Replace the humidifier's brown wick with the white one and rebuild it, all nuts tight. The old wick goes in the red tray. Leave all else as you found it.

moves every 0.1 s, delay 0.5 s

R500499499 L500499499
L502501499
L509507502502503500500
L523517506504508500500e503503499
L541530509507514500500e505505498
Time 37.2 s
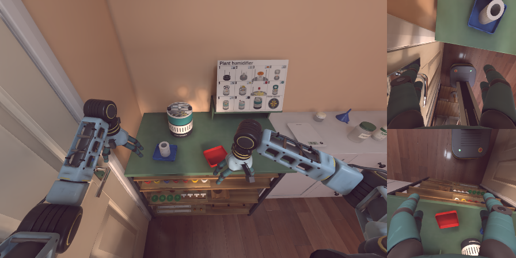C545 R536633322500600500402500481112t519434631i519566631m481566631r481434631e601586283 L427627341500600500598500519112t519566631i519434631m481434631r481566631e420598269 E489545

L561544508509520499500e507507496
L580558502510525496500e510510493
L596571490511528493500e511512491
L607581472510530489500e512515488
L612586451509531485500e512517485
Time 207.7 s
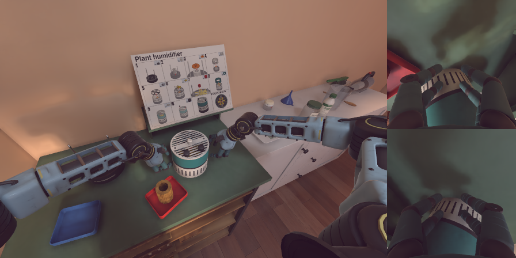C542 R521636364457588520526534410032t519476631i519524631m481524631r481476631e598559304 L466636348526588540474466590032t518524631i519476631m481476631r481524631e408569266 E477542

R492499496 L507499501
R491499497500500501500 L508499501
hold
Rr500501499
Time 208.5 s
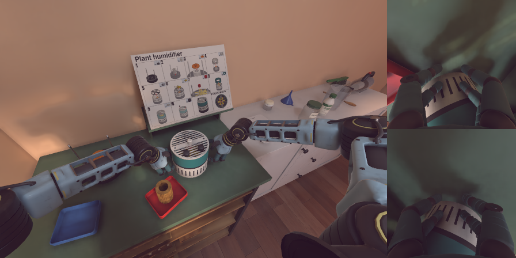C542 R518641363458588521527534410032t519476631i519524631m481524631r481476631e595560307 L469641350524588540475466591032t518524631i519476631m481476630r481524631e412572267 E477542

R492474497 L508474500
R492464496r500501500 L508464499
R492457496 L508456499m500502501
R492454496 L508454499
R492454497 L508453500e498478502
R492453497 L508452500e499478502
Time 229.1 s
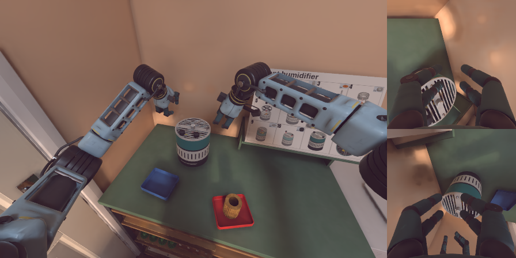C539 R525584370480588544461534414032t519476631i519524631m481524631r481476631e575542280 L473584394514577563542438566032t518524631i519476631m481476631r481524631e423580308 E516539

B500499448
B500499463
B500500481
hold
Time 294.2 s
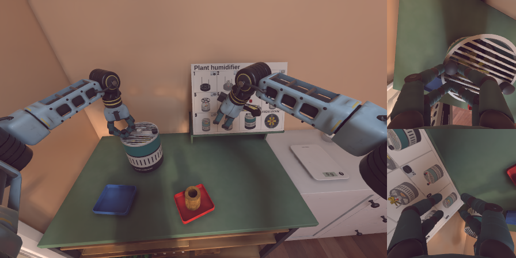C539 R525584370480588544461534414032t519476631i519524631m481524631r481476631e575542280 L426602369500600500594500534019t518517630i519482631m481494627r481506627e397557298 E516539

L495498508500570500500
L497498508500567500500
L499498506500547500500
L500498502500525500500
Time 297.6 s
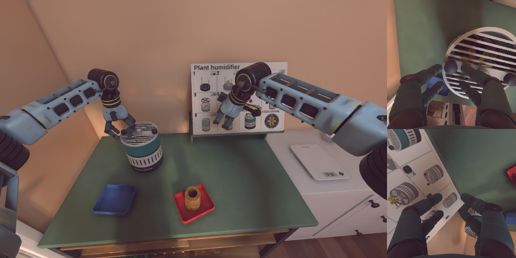C539 R525584370480588544461534414032t519476631i519524631m481524631r481476631e575542280 L426602369500600500592500538032t518524631i519476631m481477631r481523631e397556298 E516539

L498499509500429501500
L496499508500432501500
L497499505501452501500
L499499502501475500500
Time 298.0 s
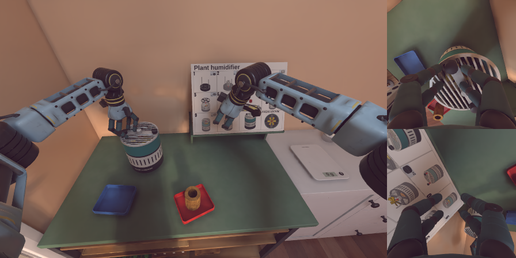C539 R525584370480588544461534414032t519476631i519524631m481524631r481476631e575542280 L428602371501600500532500595032t518524631i519476631m481476631r481524631e400556301 E516539

hold
hold
hold
hold
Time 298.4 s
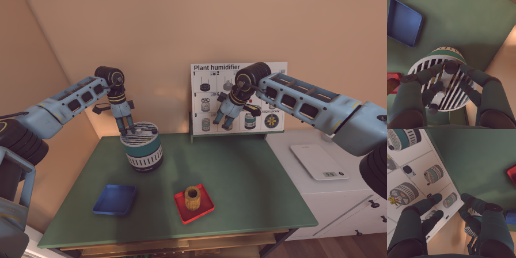C539 R525584370480588544461534414032t519476631i519524631m481524631r481476631e575542280 L428602375500600500450501586032t518524631i519476631m481476631r481524631e403557303 E516539

hold
hold
L501500498m500499501
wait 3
Lt500496500i500505500m500505500r500496500
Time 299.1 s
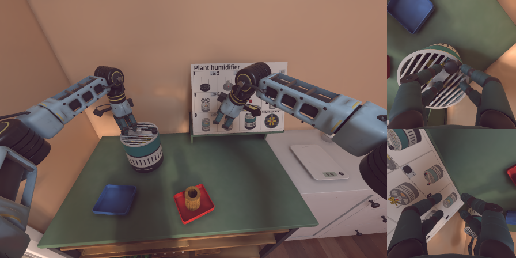C539 R525584370480588544461534414032t519476631i519524631m481524631r481476631e575542280 L427602376500600500432500573032t518524631i519476631m481477631r481524631e404557303 E516539

L501499499
Lt500496500i500505500m500506500r500496500
Lt500496500i500505500m500505500r500496500
Lt500496500i500505500r500496500
Lt500496500i500500499r500496500
Lt500497499i500507498m500506498r500496499
Lt500491497i500517494m500515494r500487495
Lt500485494i500526489m500523489r500479490
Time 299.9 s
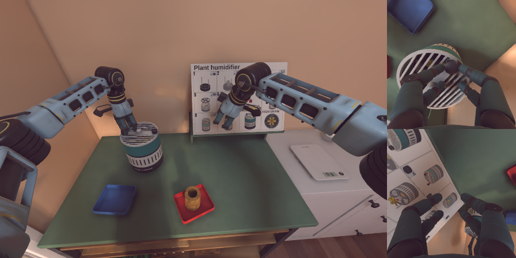C539 R525584370480588544461534414032t519476631i519524631m481524631r481476631e575542280 L428602376500600500432500573024t518520631i519480631m481481631r481520631e404557303 E516539

Lt500485493i500527487m500519489r500481490
L501499498500504500500t500483493i500527488m500514493r500486493
L502499495500524500500t500484494i500526489m500513494r500487494
L504499492500547500500i500526488
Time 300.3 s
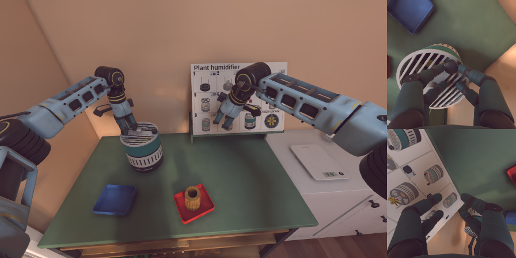C539 R525584370480588544461534414032t519476631i519524631m481524631r481476631e575542280 L427602376500600500432500573021t518518631i519480631m481485631r481516631e404557303 E516539

L504499489500564500500
L502499487500570500500t500485494i500525489m500511494r500488494
L500499487500571500500t500487495i500523490m500510495r500489495e491497493
L497499488500572500500i500522491m500508495r500491496
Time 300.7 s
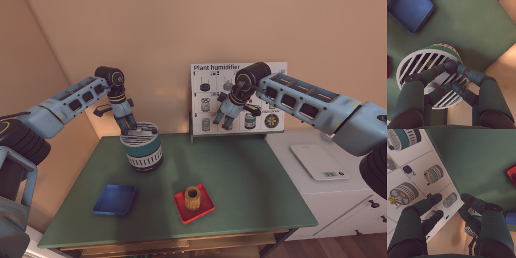C539 R525584370480588544461534414032t519476631i519524631m481524631r481476631e575542280 L428602376500600500433500574018t518517630i519482631m481496627r481507627e404557303 E516539

L495499489501572500500t500488496i500521492m500508496r500492496
L493499490501572500500i500520492m500507496
L491499492500572500500t500489496r500493497
L490499494500572500500i500519492m500506497
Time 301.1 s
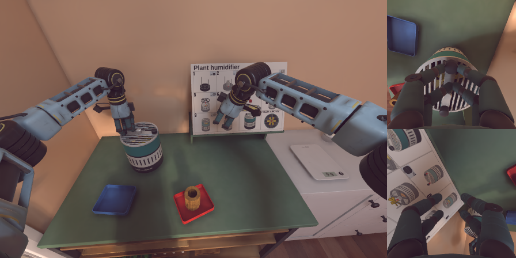C539 R525584370480588544461534414032t519476631i519524631m481524631r481476631e575542280 L429602373501600500491500600018t518516630i519482631m481496627r481507628e401557302 E516539

L489499497500572500500t500490496i500518493m500505497r500494497
L489499499500571500500
L489499502500571500500r500495498
L490499504500571500500t501488496i500519493m500506497r500493497
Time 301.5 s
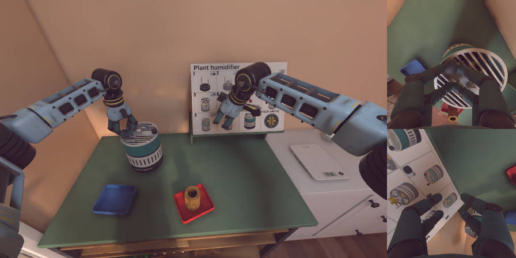C539 R525584370480588544461534414032t519476631i519524631m481524631r481476631e575542280 L427602370500600500570500572018t518517631i519482631m481496627r481508628e398556299 E516539

L492499506500572500500i500520492m500508496r500492496
L493499508501572500500t500487495
L496498509501572500500e507496507
L498498509501568500500i500519492
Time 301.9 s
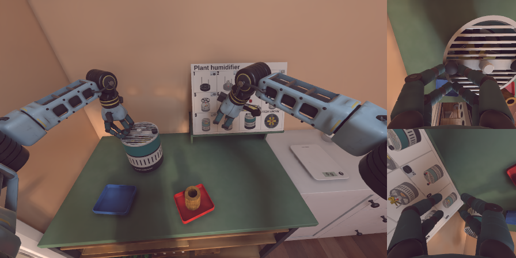C539 R525584370480588544461534414032t519476631i519524631m481524631r481476631e575542280 L424602368500600500600500494019t518517631i519482631m481496627r481508628e396556298 E516539

L500498507500548500500
L501499503500525500500
hold
hold
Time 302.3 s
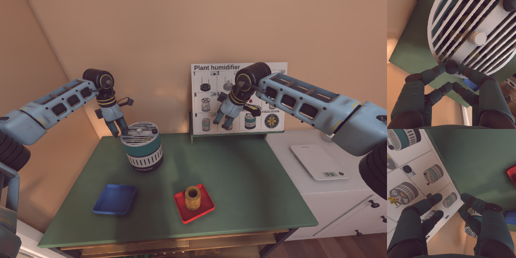C539 R525584370480588544461534414032t519476631i519524631m481524631r481476631e575542280 L420602370500600499561499421018t519517631i519483631m481496627r481507628e397556298 E516539

hold
hold
hold
Lt500490496i500516494m500506497r500494497
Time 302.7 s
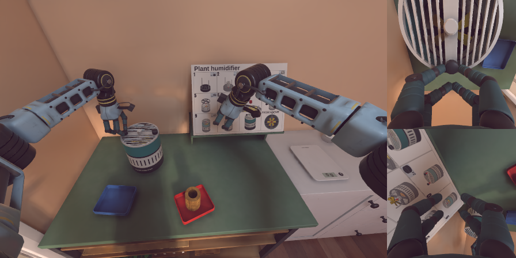C539 R525585370480588544461534414032t519476631i519524631m481524631r481476631e576542280 L419603373500600499502499400018t518517631i519483631m481496627r481507628e399556299 E516539

Lt500496499i500506498m500502499r500498499
Lt500501500i500499500m500499500r500501500
Lt500503500i500497500m500497500r500503500
Lt500505500i500496500m500495500r500505500
Lt500507500i500494500m500487502r500510502
Lt500503500i500496500m500486503r500511503
Lt500501500m500488502r500510502
Lm500492501r500507501
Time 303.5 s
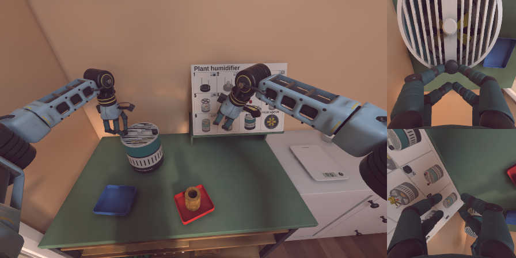C539 R525585370480588544461534414032t519476631i519524631m481524631r481476631e576542280 L419603373500600500501500400022t518519631i519481631m481494628r481509628e399556299 E516539

Lm500495501r500504501
hold
hold
L501488498
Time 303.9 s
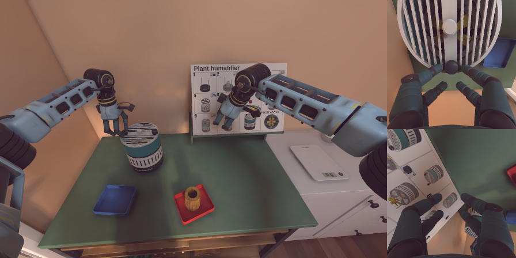C539 R525585370480588544461534414032t519476631i519524631m481524631r481476631e575542280 L419603373500600500501500400032t518524631i519476632m481483630r481518630e399556299 E516539

L503478498500501500500
L514472494500503500500
L527475490500506500500
L541482485500510500500
L551488482500512500500
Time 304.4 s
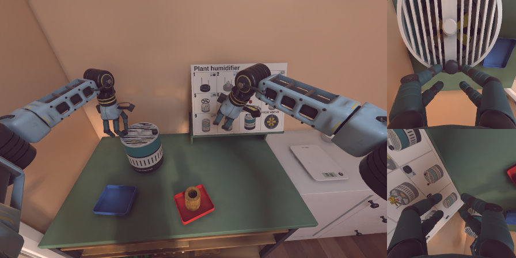C539 R525585370480588544461534414032t519476631i519524631m481524631r481476631e575542280 L419603373500600500501500400032t518524631i519476631m481477631r481524631e399556299 E516539

L556493480500514500500
L558495479500514500500
L559495479500515499500
L559495479499514499500e520496513
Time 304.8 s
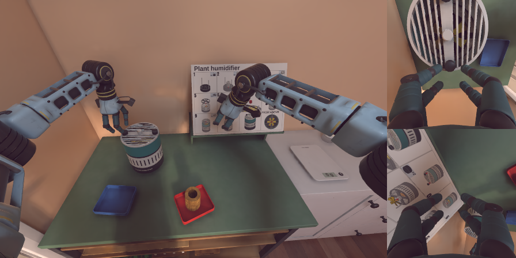C539 R525585370480588544461534414032t519476631i519524631m481524631r481476631e576542280 L423595372500600500498500400032t518524631i519476631m481476631r481524631e399554300 E516539

L559495479499514499500
L559495479499514500500
L559495480500515499500
L557495480500514499500
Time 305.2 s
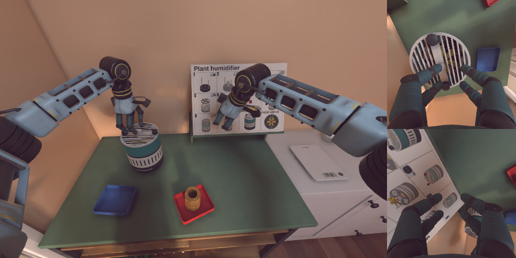C539 R525585370480588544461534414032t519476631i519524631m481524631r481476631e575542280 L441592366499600500483500401032t518524631i519476631m481476631r481524631e402554302 E516539

L550495482500512499500
L540496485500510499500
L525497490
hold
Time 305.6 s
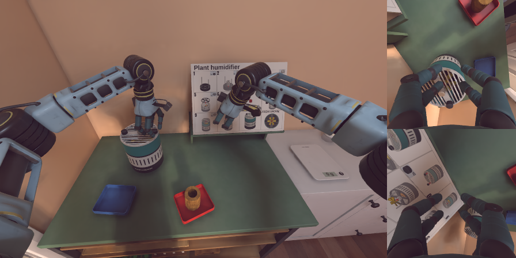C539 R525584370480588544461534414032t519476631i519524631m481524631r481476631e575542280 L461590359500600500466500406032t518524631i519476631m481476631r481524631e409552306 E516539

L503499498500501500500
hold
hold
hold
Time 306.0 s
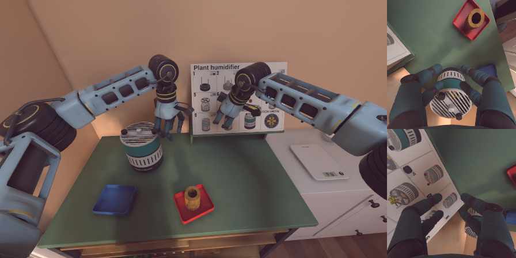C539 R525584370480588544461534414032t519476631i519524631m481524631r481476631e575542280 L479588354500600500452500412032t518524631i519476631m481476631r481524631e418551311 E516539

hold
hold
hold
hold
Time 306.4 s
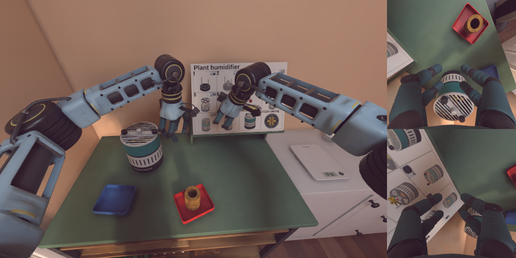C539 R525584370480588544461534414032t519476631i519524631m481524631r481476631e575542280 L482588353500600500450500414032t518524631i519476631m481476631r481524631e420551312 E516539

hold
hold
hold
hold
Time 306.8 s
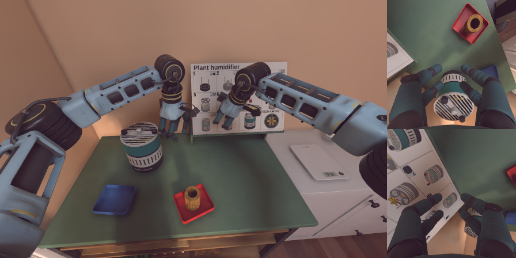C539 R525584370480588544461534414032t519476631i519524631m481524631r481476631e575542280 L482588353500600500450500414032t518524631i519476631m481476631r481524631e420551311 E516539

hold
hold
hold
hold
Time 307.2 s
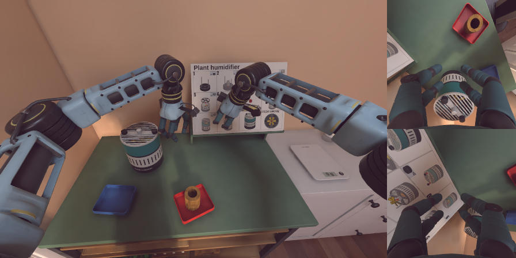C539 R525584370480588544461534414032t519476631i519524631m481524631r481476631e575542280 L482588353500600500450500414032t518524631i519476631m481476631r481524631e420551311 E516539

done
